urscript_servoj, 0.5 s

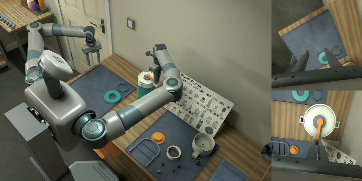R joints 97 18 -97 74 98 -87 -34, 705 -78 273, 0 0 -100, 100 -1 0, 11. L joints 103 64 -104 112 94 -86 119, 538 387 257, 0 0 -100, 95 -31 0, 64. Torso joints 784. Base. Camera -221 -744 1393, 50 46 -73, 69 -72 1
servoj([1.6913, 0.3093, -1.6949, 1.2878, 1.7050, -1.5169, -0.5966]) # right
rq_move(234) # right
servoj([1.7912, 1.1139, -1.8095, 1.9544, 1.6429, -1.4963, 2.0853]) # left
rq_move(128) # left
set_torso([0.784])
set_base([0.000, 0.000, 0.0000])

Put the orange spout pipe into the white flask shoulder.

servoj([1.6939, 0.3143, -1.6908, 1.2951, 1.7063, -1.5210, -0.5936]) # right
rq_move(254) # right
servoj([1.7929, 1.1133, -1.8087, 1.9538, 1.6446, -1.4984, 2.0852]) # left
